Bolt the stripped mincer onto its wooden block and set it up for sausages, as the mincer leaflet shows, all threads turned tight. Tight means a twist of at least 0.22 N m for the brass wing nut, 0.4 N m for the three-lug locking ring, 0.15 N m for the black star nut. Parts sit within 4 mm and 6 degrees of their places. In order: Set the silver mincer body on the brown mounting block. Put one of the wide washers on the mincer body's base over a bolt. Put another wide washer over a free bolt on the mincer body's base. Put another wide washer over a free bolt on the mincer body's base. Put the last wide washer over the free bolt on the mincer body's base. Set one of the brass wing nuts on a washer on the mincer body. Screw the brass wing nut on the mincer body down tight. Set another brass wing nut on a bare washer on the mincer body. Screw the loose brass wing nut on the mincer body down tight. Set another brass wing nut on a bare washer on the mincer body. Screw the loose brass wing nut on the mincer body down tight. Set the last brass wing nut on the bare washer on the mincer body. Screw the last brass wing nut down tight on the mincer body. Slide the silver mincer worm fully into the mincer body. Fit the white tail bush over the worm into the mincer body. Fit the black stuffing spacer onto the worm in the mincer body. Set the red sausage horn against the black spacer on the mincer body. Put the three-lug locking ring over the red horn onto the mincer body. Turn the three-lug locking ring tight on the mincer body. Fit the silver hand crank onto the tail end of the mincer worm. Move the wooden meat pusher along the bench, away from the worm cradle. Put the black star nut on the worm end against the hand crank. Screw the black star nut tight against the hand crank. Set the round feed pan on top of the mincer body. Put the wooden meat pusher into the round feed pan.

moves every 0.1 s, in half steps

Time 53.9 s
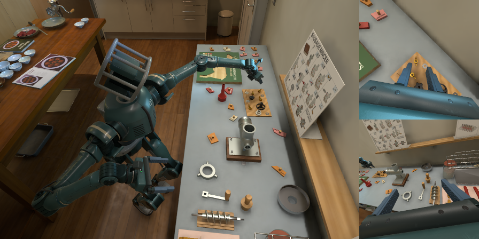C546 R480688360590539519520500402110e364702344 L626749568551581527546500411037e522699556

L502502502 B492527478
B491530477
B491528478
B493523481
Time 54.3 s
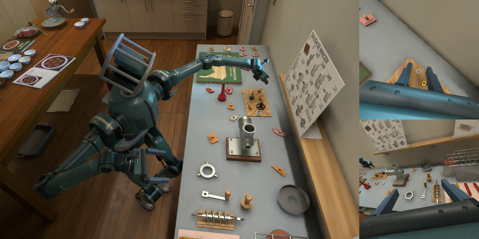C546 R476688369591539513514500401110e360702359 L635750567553582523540500408037e532699560

B495515487
B498507494
hold
hold
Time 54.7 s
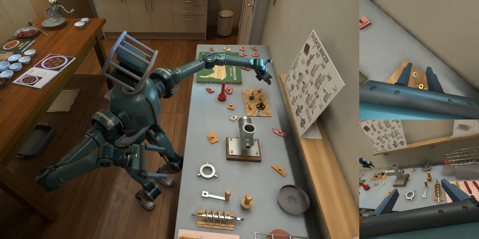C546 R475688372591539510511500401110e358702365 L639749565553582522538500408037e535699562

hold
hold
hold
hold
L500514500
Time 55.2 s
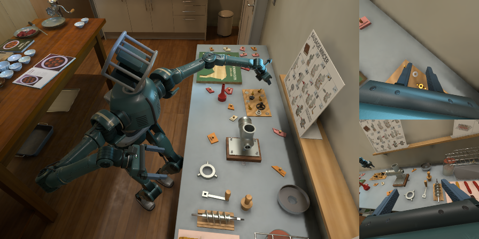C546 R475688371591539510511500401110e358702365 L639749565553582522538500408037e535699562

L500530502
L497546504
L497550504
L498544502
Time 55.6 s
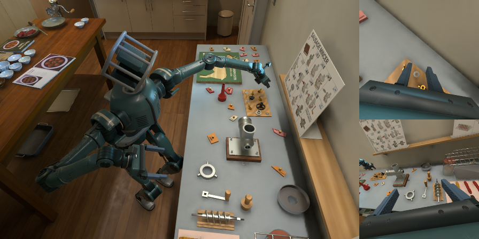C546 R475688371591539510511500401110e358702365 L638758566553582522538500408037e535701562

L500532500
L500518500
hold
hold
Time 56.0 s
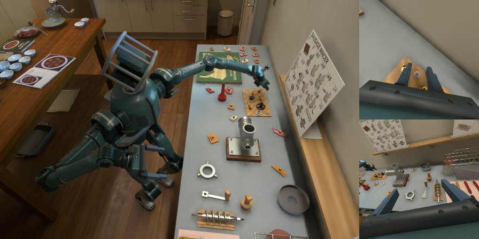C546 R475688371591539510511500401110e358702365 L638762566553582522538500408037e536703561

L498500500500500502500
hold
L500500500
hold
hold
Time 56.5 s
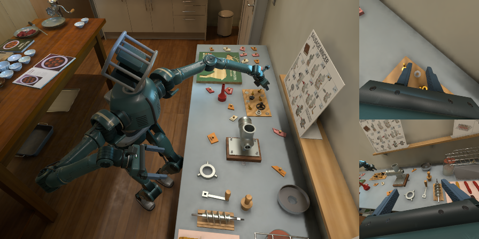C546 R475688371591539510511500401110e358702365 L638762566553582522538500408037e536703561

L498514500
L496530497
L496542499
L494546499500502500500
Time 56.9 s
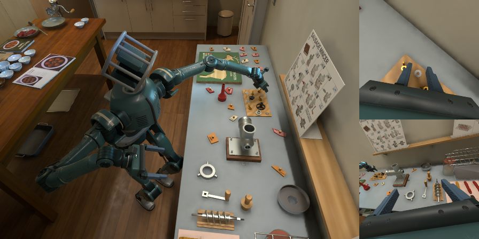C546 R475688371591539510511500401110e358702365 L638768566553582522538500408037e536704561

L494540499
L496530497
L498516498
hold
